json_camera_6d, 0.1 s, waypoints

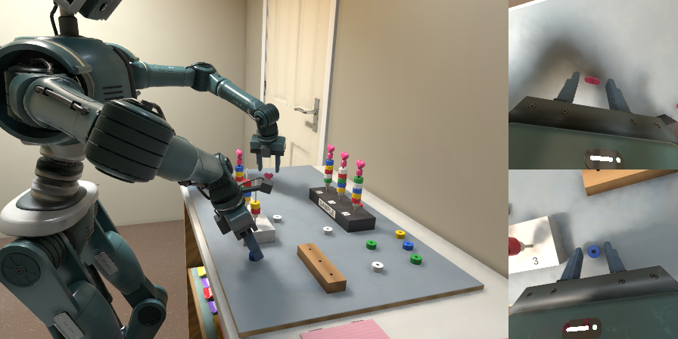R 0 176 823, 38 83 41, 30 31 -90, 40. L 50 -7 1276, 5 77 64, 97 10 -20, 49. Base. Camera 460, 2 -95 -31
{"right": {"position": [0.000, 0.176, 0.823], "rotation": [0.874, -0.468, 0.131, 0.299, 0.307, -0.903], "gripper": 0.040}, "left": {"position": [0.050, -0.007, 1.276], "rotation": [0.221, -0.631, 0.744, 0.974, 0.100, -0.204], "gripper": 0.049}, "base": [0.000, 0.000, 0.000]}

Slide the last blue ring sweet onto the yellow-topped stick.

{"right": {"position": [-0.001, 0.183, 0.825], "rotation": [0.877, -0.460, 0.143, 0.306, 0.303, -0.903], "gripper": 0.040}, "left": {"position": [0.050, -0.007, 1.276], "rotation": [0.221, -0.631, 0.744, 0.974, 0.100, -0.204], "gripper": 0.049}, "base": [0.000, 0.000, 0.000]}
